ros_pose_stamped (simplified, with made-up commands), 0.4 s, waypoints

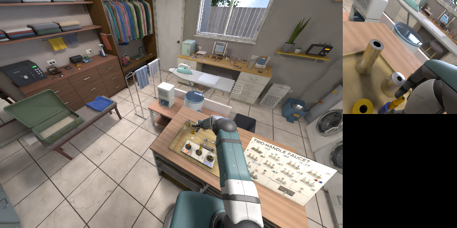R 730 174 61, -1 11 -99, 100 8 0, 13, tips 16 27 124, 15 66 125, 6 44 74. Base. Camera 17 199 941, 66 22 -71, 32 -95 0
pose: {position: {x: 0.7304, y: 0.1735, z: 0.0613}, orientation: {x: -0.676, y: -0.735, z: -0.037, w: 0.038}}
gripper: {position: 0.0130}
thumb: {thumb_x: 0.0155, thumb_y: 0.0270, thumb_z: 0.1240}
index: {index_x: 0.0153, index_y: 0.0665, index_z: 0.1251}
middle: {middle_x: 0.0064, middle_y: 0.0436, middle_z: 0.0739}
base: {forward: 0.0000, left: 0.0000, turn_left: 0.000}

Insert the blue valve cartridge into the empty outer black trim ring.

pose: {position: {x: 0.7303, y: 0.1732, z: 0.0612}, orientation: {x: -0.676, y: -0.735, z: -0.037, w: 0.039}}
gripper: {position: 0.0064}
thumb: {thumb_x: 0.0155, thumb_y: 0.0310, thumb_z: 0.1240}
index: {index_x: 0.0154, index_y: 0.0609, index_z: 0.1252}
middle: {middle_x: 0.0062, middle_y: 0.0438, middle_z: 0.0738}
